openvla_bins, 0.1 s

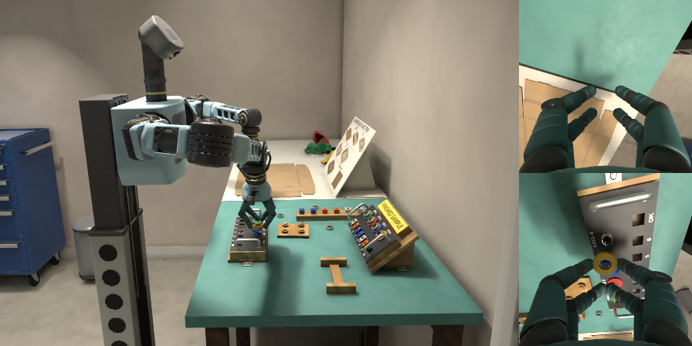R -1 143 1313, 6 91 42, -98 -2 18, 27, tips 18 -22 130, 19 22 131, -19 7 126, -19 -6 126. L -29 9 1706, 3 97 26, -96 10 -26, 24, tips 19 20 131, 19 -20 131, -19 -20 131, -19 19 131. Base. Camera 561, -3 -97 -26

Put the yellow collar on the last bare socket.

128 129 129 128 128 128 30 128 128 128 128 128 128 128 128 128 128 128 128 128 128 128 128 128 128 56 128 128 128 128 128 128 128 128 128 128 128 128 128 128 128
